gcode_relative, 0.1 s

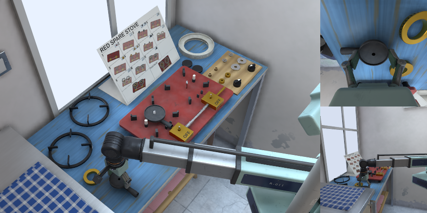R 269 689 33, 0 0 -100, 73 68 0, 76. Base. Camera -433 630 1241, 65 -9 -75, -14 -99 0

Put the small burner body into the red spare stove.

G91 G1 X0.5 Y-0.1 Z11.0 A0.0 B0.0 C0.0 S65.8
